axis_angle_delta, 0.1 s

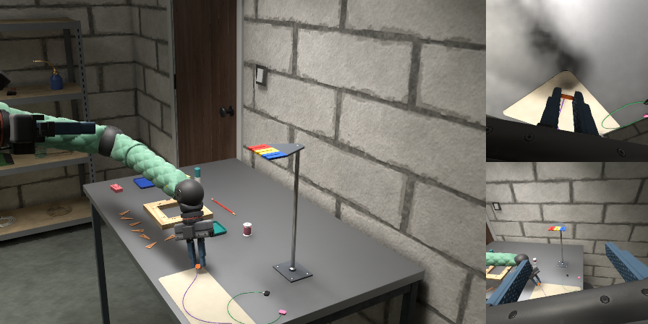R 691 -164 1365, 67 73 -16, 74 -64 20, 110. L 797 280 831, 20 -36 -91, 96 -13 26, 18. Camera 1146 -1001 1619, -16 93 -33, 99 17 1

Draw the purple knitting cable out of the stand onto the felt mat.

right position: 0.0 0.0 0.0; rotation: -0.08 0.48 0.87 0.1
left position: 0.0 0.0 0.0; gripper: 0.0
